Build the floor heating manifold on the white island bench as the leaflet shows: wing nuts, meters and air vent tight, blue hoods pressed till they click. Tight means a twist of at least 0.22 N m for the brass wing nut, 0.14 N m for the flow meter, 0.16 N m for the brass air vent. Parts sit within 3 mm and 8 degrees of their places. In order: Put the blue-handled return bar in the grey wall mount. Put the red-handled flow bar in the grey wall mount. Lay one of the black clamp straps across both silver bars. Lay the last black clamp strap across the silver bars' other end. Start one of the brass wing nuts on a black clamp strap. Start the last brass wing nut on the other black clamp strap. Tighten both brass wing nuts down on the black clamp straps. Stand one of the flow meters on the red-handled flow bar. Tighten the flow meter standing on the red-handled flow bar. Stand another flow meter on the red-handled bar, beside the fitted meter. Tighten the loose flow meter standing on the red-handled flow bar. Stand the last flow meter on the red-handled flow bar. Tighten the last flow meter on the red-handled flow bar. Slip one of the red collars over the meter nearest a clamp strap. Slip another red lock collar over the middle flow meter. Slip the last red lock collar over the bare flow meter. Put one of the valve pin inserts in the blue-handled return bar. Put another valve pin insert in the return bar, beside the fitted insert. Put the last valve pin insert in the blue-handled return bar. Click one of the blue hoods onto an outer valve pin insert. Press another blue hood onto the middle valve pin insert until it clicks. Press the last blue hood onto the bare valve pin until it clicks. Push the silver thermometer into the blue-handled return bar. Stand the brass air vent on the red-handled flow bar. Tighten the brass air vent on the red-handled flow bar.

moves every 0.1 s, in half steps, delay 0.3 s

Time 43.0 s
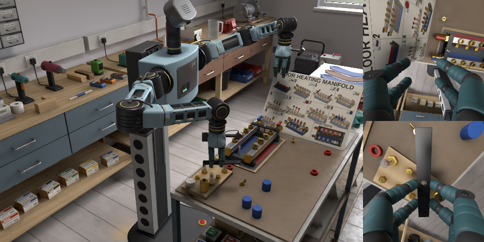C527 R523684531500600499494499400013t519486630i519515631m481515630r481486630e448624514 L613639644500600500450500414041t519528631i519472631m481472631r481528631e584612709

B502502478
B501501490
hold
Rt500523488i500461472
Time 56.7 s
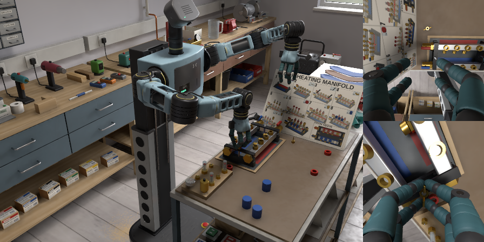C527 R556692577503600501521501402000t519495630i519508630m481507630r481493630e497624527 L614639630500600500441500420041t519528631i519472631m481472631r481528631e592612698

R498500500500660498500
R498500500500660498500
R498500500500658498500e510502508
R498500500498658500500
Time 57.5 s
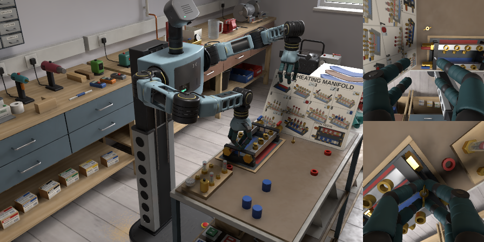C527 R556692577501600497400501495000t519495630i519508630m481507630r481493630e499625529 L614639630500600500441500420041t519528631i519472631m481472631r481528631e592611698

R496500500500658500500
R496500500498658502500
R496500500498658502500
R496500500500660502500
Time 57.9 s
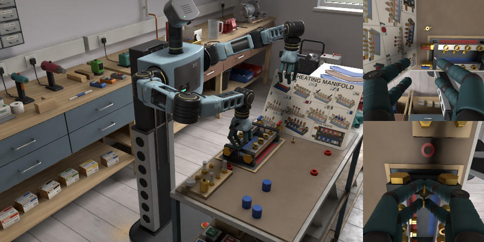C527 R556692577499600498432500574000t519495630i519508630m481507630r481493630e499625529 L614639630500600500441500420041t519528631i519472631m481472631r481528631e592611698

R496500500500652500500t499520488i500469478m500471480r500528481
R496500500500612500500t500507497i500488495m500489495r500510495
R498498500500564502500t500499500i500501500m500501500r500499500
R498498500t500497500i500503500m500503500r500497500
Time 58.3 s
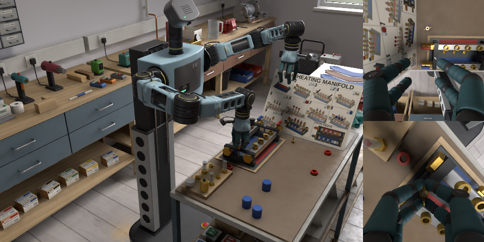C527 R556692577497600500512500599000t519495630i519508630m481507630r481493630e498626528 L614639630500600500441500420041t519528631i519472631m481472631r481528631e592611698

Rt500496500i500505500m500505500r500495500
Rt500494500i500506500m500505500r500494500
Rt500494500i500504500m500505500r500496500
Rt500496500i500501500m500502500
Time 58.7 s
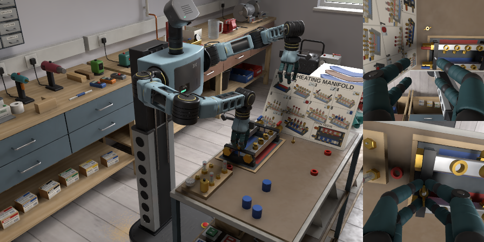C527 R556692577497600501548501588003t519492631i519511631m481510631r481491631e498626528 L614639630500600500441500420041t519528631i519472631m481472631r481528631e592611698

hold
L498510498500488500500t500489500i500511500m500511500r500489500
L504534492500466500500t500493498i500511497m500511497r500489497
L509568484500434500500t500496500i500504500m500504500r500496500
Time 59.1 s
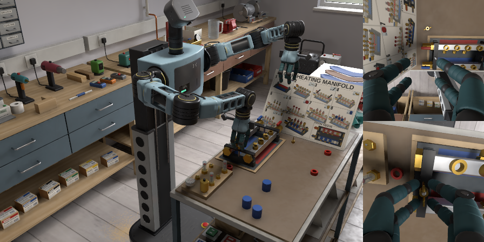C527 R556692577497600501549501587013t519486631i519515631m481514631r481486631e498626528 L614639630500600500441500420041t519528631i519472631m481472631r481528631e592611698

L517602475500402500500t500496500i500505500m500505500r500495500
L521628469500378500500t500491498i500513496m500513496r500487496
L523644467500362500500t500497500i500503500m500503500r500497500
L525652465500354498500t500492498i500512496m500512496r500488496
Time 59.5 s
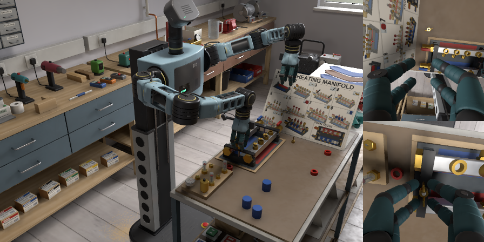C527 R555692577497600501548501587012t519486631i519514631m481514631r481486631e498626528 L615645628500600500459500409026t519522630i519480630m481480630r481520630e593614698

L525656465500350498500t500485494i500521490m500521490r500479490
L525654465500352498500t500498500i500503500m500503500r500497500
L525650465498356498500t500506503i500491504m500491504r500509504
L521632469498372498500e507540462
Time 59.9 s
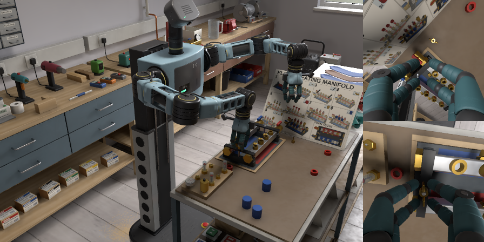C527 R556692577497600501548501587012t519486631i519514631m481514631r481486631e498626528 L620668623499600501531501405009t519514629i519489629m481489629r481512629e595621694

L515608476498396498500
L509574484500428498500m500496501
L504540492500458498500t500501500
hold
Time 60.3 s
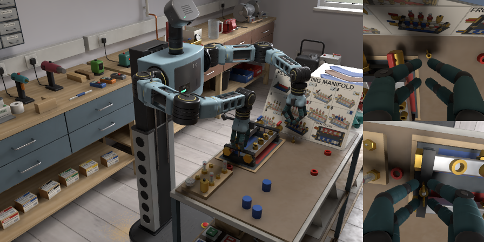C527 R556692577497600501548501587012t519486631i519514631m481514631r481486631e498626528 L624691618499600500588501452014t519516631i519486630m481486630r481514630e596628688

Li500499500
hold
hold
hold
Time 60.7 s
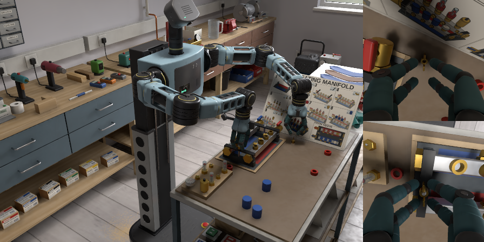C527 R556692577497600501548501587012t519486631i519514631m481514631r481486631e498626528 L625698616499600500597501475017t519517631i519484631m481483631r481516631e596630686

hold
L498498498
L496498496
hold
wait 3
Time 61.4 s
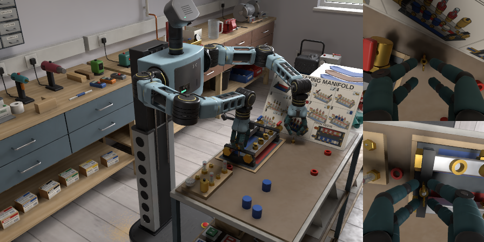C527 R556692577497600501548501587012t519486631i519514631m481514631r481486631e498626528 L625698616500600500597500476018t519517631i519483631m481483631r481516631e596630686

L498522500500504498500
L500544500498508498500
L500560500498508498500
L498560500t500495500i500505500m500505500r500495500
L498542500
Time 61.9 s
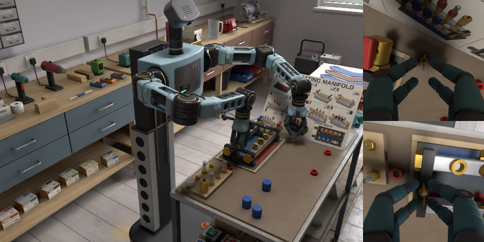C527 R555692577497600501548501587012t519486631i519514631m481514631r481486631e498626528 L625700616500600500597500475018t519517631i519483631m481483631r481516631e596631686

L496524500t500495500i500505500m500505500r500495500
L496510500t500494500i500505500m500505500r500495500
Lt500495500i500505500m500505500r500495500
Lt500495500i500505500m500505500r500495500
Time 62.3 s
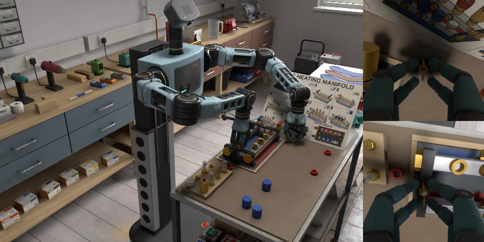C527 R556692577497600501548501587012t519486631i519514631m481514631r481486631e498626528 L625708616500600499596499472011t519513631i519486631m481487631r481513631e596634685

Lt500495500i500505500m500505500r500495500
Lt500495498i500507497m500507497r500493497
Lt500485491i500523487m500523487r500477487
Lt500476484i500535474m500535474r500465474
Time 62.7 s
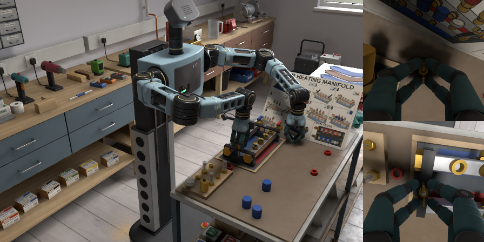C527 R556692577497600501548501587012t519486631i519514631m481514631r481486631e498626528 L625709616501600499596499472001t519508632i519491632m481491632r481508632e596634685

Lt500474481i500538469m500538469r500462469
L494480496500494500500t500475483m500537470r500463470
L488450486500484500500i500537470
L469420475500458500500
L441404464500420500500
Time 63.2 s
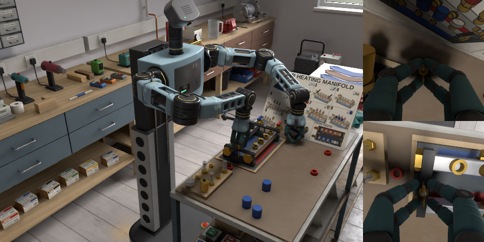C527 R556692577497600501548501587012t519486631i519514631m481514631r481486631e498626528 L625709616501600499596499472000t519506630i519493631m481493631r481506631e596634685

L415406473500386500500
L394422495498364500500
L385440532498356502500e494476554
L382456568498358502500e486482578
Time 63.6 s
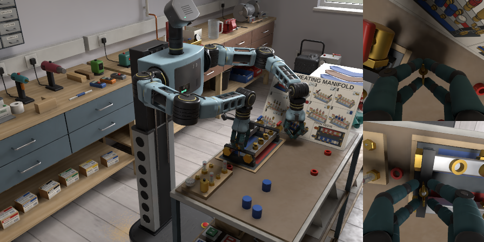C527 R556692577497600501548501587012t519486631i519514631m481514631r481486631e498626528 L620698612501600499600499498000t519506630i519493631m481493630r481506630e596629685

L393470587498376504500e481488589
L411482587498404504500e477494587
L438490568500436504500
L463494541500464502500
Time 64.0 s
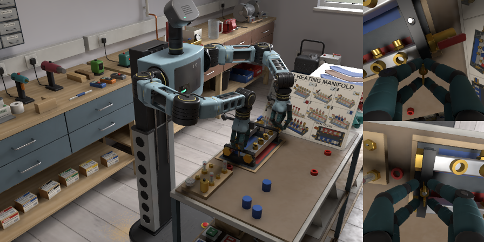C527 R555692577497600501548500587012t519486631i519514631m481514631r481486631e498626528 L603688616503600498574499568000t519506630i519493631m481493630r481506630e595626696

hold
L492500506502494502500
hold
hold
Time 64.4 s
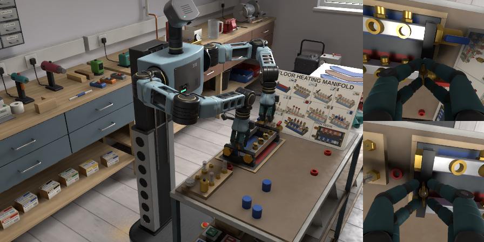C527 R555692577497600501548500587012t519486631i519514631m481514631r481486631e498626528 L593687627503600498545501589000t519506630i519493631m481493630r481506630e592626704

hold
hold
L498504502
L498512502t500476485
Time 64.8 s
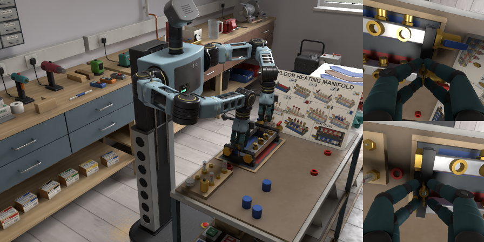C527 R556692577497600501548501587012t519486631i519514631m481514631r481486631e498626528 L593687627502600498544501590000t519506630i519493631m481493630r481506630e592626704

L500512502
L500510502
hold
L498502502498500500500
L496500502
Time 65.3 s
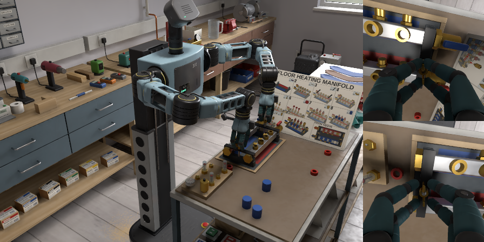C527 R556692577497600501548501587012t519486631i519514631m481514631r481486631e498626528 L593688627502600499544501590000t519506630i519493630m481493630r481506630e592626704

L494500500
L496502498500500500500
hold
L498502498
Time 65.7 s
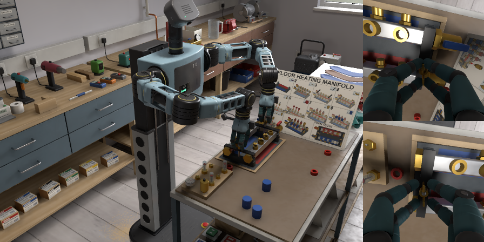C527 R556692577497600501548500587012t519486631i519514631m481514631r481486631e498626528 L593689628501600498544501590000t519506630i519493630m481493630r481506630e592627705

L498502500
hold
hold
hold
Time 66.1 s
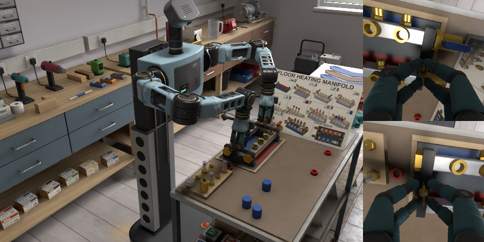C527 R556692577497600501548500587012t519486631i519514631m481514631r481486631e498626528 L593689627501600498544501590000t519506630i519493630m481493630r481506630e592627705

L498508500
L498516500500508500500
L498516500500548500500
L498510500500596500500
L498504500500632500500
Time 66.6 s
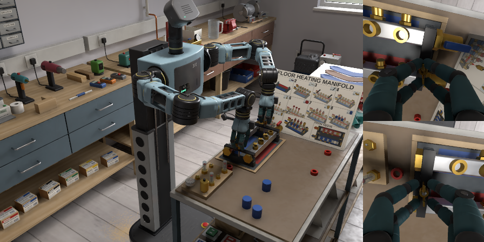C527 R555692577497600501548500587012t519486631i519514631m481514631r481486631e498626528 L593690627501600498544501590000t519506630i519493630m481493630r481506630e592627705

L498500500500650500500e502498498
L498500500500656498500
L498500500500658498500
L498500500500660498500
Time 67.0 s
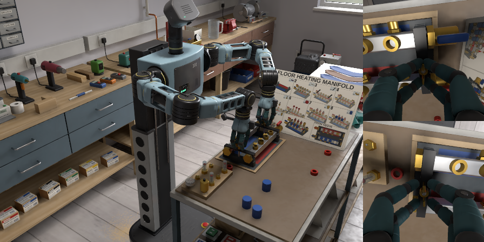C527 R555692577497600501548500587012t519486631i519514631m481514631r481486631e498626528 L593692627500600498581501558000t519506630i519493630m481493630r481506630e592628704

L498500500500660500500e504496494
L498500502500660500500
L498500502500658500500
L498500502500658498500
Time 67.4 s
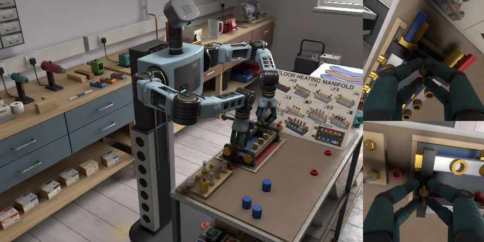C527 R555692577497600501548500587012t519486631i519514631m481514631r481486631e498626528 L593692627499600498597501476000t519506630i519493630m481493630r481506630e592628704

L498500502498658498500e504494492
L498500502498660498500t500477486i500537469m500537469r500463470
L498500502498660500500
L498500502500660500500
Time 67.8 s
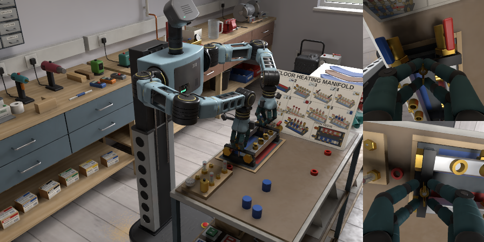C527 R555692577497600501548500587012t519486631i519514631m481514631r481486631e498626528 L593692627498600500544501410000t519506630i519493630m481493630r481506630e592627703

L498500502500658500500
L498500502500658498500
L498500502500658500500e502496498
L498500502500660500500
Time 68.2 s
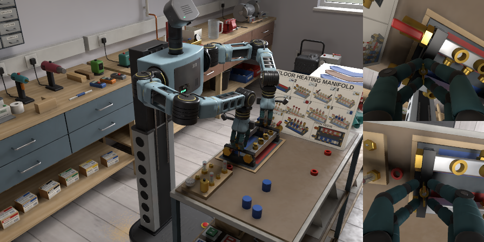C527 R555692577497600501548500587012t519486631i519514631m481514631r481486631e498626528 L593692627499600502460501409000t519506630i519493630m481493630r481507631e593627702

L498500502500660500500
L498500502498660500500
L498500502500658500500e500496504
L498500502500658500500
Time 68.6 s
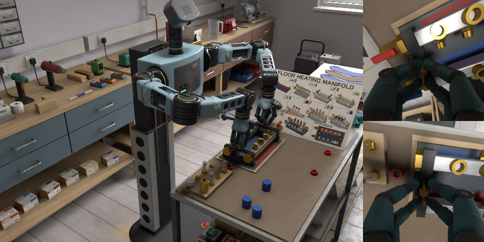C527 R556692577497600501548500587012t519486631i519514631m481514631r481486631e498626528 L593692627501600502404501472000t519506630i519493630m481493630r481506630e593626702

L498500502500658500500
L498500502500660500500
L498500502500652500500t500482490i500530479m500530479r500470479
Re500500498 L498500502500612500500t500494497i500511494m500511494r500489494e500494500
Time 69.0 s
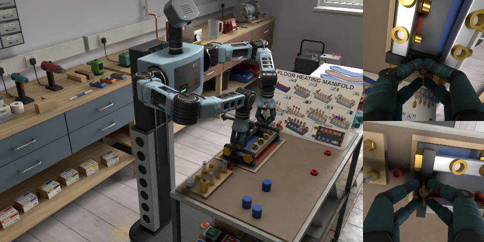C527 R556692577497600501548500587012t519486631i519514631m481514631r481486631e498626528 L593692627502600501416501555000t519506630i519493630m481493630r481506630e592626703

L498498502500564500500t500501500i500499500m500499500r500501500
Lt500503500i500497500m500497500r500503500
Lt500505500i500496500m500496500r500505500
hold
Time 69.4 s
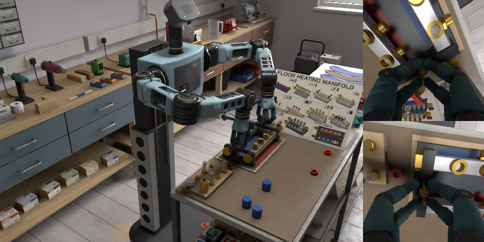C527 R555692577497600501548500587012t519486631i519514631m481514631r481486631e498626528 L593692627502600499477501597000t519506630i519492631m481492631r481507631e592625704

hold
Lr500501500
Lm500499500r500501500
R498488502500480498500 L496488498500480500500t500501500m500499500r500501500
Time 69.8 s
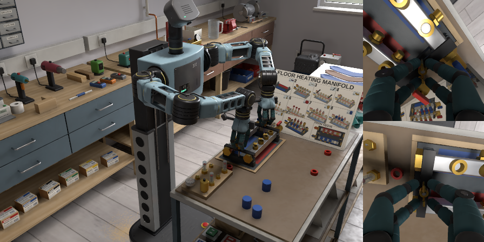C527 R556692577497600501548501587012t519486631i519514631m481514631r481486631e498626528 L593692628502600499483501599008t519511630i519487631m481488631r481512631e592625704

R498470504500446494500 L496470498500446502500t500502501i500499500m500498500
R498462504500408492500 L496462498500408504500r500501500
R498470502500378494500 L496470498500378504500r500501500
R498486502500362496500 L496484500500360504500
R498496500500356498500 L498494500500352502500e500496496
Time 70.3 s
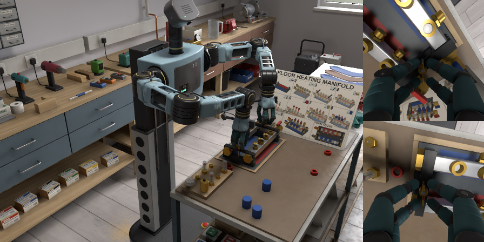C527 R556690577498600501535500594012t519486631i519514631m481514631r481486631e498625528 L593690627502600499468501595010t519513631i519487631m481487631r481513631e592624704

R498498500500354500500e502494502 L498498500500350500500
R498498500500354500500 L498498500500350500500
R498498500500352500500 L498498500500350500500
R498500500500352498500 L496498500500350500500
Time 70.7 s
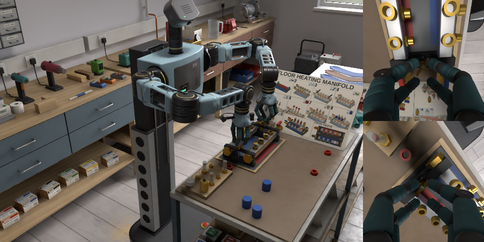C527 R556687577500600500463500593012t519486631i519514631m481514631r481486631e498624528 L593687627500600500412500548011t519514631i519486631m481486631r481514631e592624704

R498500500500352498500 L498498500500350500500
R498500500500352498500 L498498500500350500500
R496498500500352500500 L498498500500350500500
R496498500500352500500 L496500500500350500500e502500494
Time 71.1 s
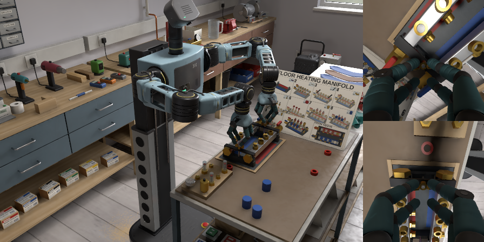C527 R556687577500600500407500537012t519486631i519514631m481514631r481486631e498624528 L593687627500600500405500468011t519514631i519486631m481486631r481514631e592624704

R496498500500352500500 L496500500500350500500
R498500500500352498500 L496500500500350500500
R498500500500352498500 L498498500500350500500
R498500500500354500500 L498498500500350500500
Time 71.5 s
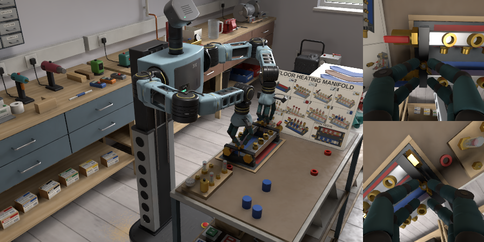C527 R556687577500600500409500458012t519486631i519514631m481514631r481486631e498624528 L593687627500600500459500409011t519514631i519486631m481486631r481514631e592624704

R496498500500354500500 L498498500500350500500
R496500500500352500500 L498498500500350500500
R496500500500352500500 L498498500500350502500
R498500498500352500500 L496500500500348502500
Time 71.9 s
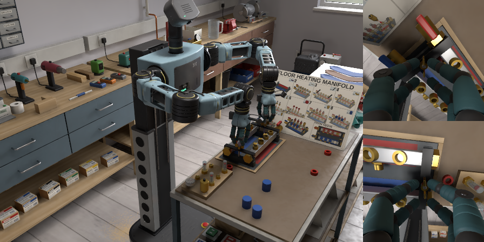C527 R556687577500600500467500405012t519486631i519514631m481514631r481486631e498624528 L593687627500600500539499408011t519514631i519486631m481486631r481514631e592625704

R498498498500376500500 L496500500500374502500
R498498498500420500500 L498498500500418500500
L498498500502460500500
hold
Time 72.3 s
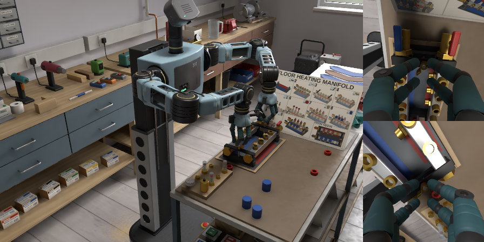C527 R556687577500600500546500411012t519486631i519514631m481514631r481486631e498624528 L593687627500600499594500466011t519514631i519486631m481486631r481514631e592626704

hold
hold
hold
R496514500500492500500 L496516498500504500500
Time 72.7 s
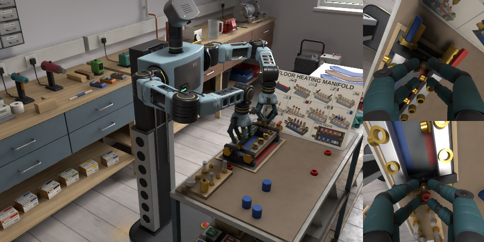C527 R556687577500600500567500425012t519486631i519514631m481514631r481486631e498624528 L593687627500600500600500491011t519514631i519486631m481486631r481514631e592626704

R496528500e500508498 L496532498500514500500e504494492
R496528498500530500500 L498532498500550500500e506494492
R498518498500580498500 L498518498498592500500e502494494
R498506500500620498500 L498506498498624500500e500498498
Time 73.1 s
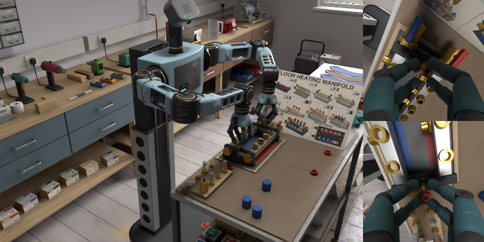C527 R556689577500600500568500427012t519486631i519514631m481514631r481486631e498625528 L593689627500600500599500489011t519514631i519486631m481486631r481514631e592627703

R496502500500640498500 L496500500498640498500
R498500500500646500500r500499501 L498500500500646498500t500501500
R498500500500648500500 L498500500500648498500
R498500500500648500500 L498500500500648500500m500500501e502496496
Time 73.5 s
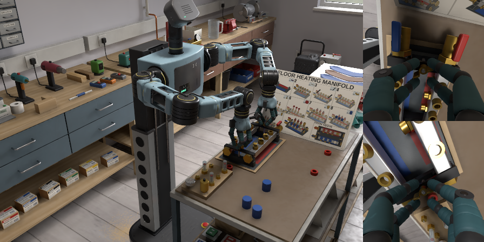C527 R556691577500600500524500403012t519486631i519514631m481514631r481487630e498626528 L593691627500600500578500438011t519513631i519486631m481486631r481514631e592626703

R498500500500648500500i500500501 L498500500500648500500
R498500500500648500500 L498500500500646500500
R498500500500648498500 L498500500500646500500
R498500500500648498500 L498500500498646500500
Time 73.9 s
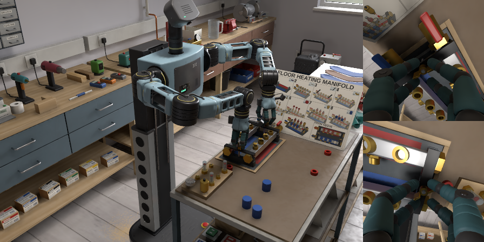C527 R556691577500600500446500416012t519486631i519514631m481514631r481486631e498627528 L593691627500600500509500400011t519514631i519486631m481486631r481514631e592625703

R498500500500648500500e502500500 L498498500498648500500t499501500e502496500
R496500500500648500500 L498500500498648500500
R498500502500650500500r500499501 L498498500500648498500
R498500502500650500500 L496500500500648498500
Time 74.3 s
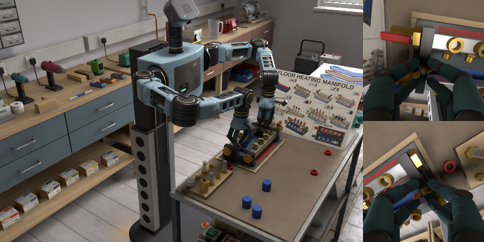C527 R556691577501600500402501481012t519486631i519514632m481514631r481486631e497627528 L593692627500600500435500424012t519514631i519486631m481486631r481514631e592626703

R498500502500648500500 L496498500500648500500m500499499
R498500500500648500500i500501500e504506502 L496500500500648500500e502496496
R498500500500648500500r500500499 L498500500500648500500t501501501
R498500500500648500500r500501499 L498500500500646500500
